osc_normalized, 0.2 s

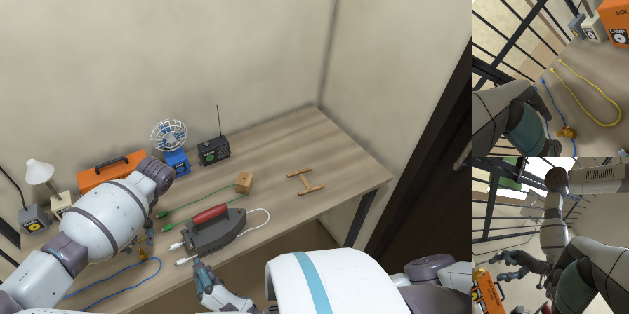R 367 379 112, 92 39 3, -22 45 87, 0, tips 30 54 100, 26 60 154, 8 54 93. L 451 563 90, -23 -9 -97, 32 -95 1, 25, tips 21 -26 153, 22 -89 155, 8 -54 93. Camera -22 262 927, 69 -1 -73, -8 -100 -6

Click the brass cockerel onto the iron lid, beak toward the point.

[0.000, 0.000, 0.000, 0.000, 0.000, 0.000, 1.00, 0.000, 0.000, 0.000, 0.000, 0.000, 0.000, 0.000, 0.000, 0.000, 0.000, 0.002, -0.044, 0.000, -0.002, 0.010, 0.79, 0.003, -0.031, -0.006, 0.005, 0.022, -0.004, 0.000, 0.000, -0.009]
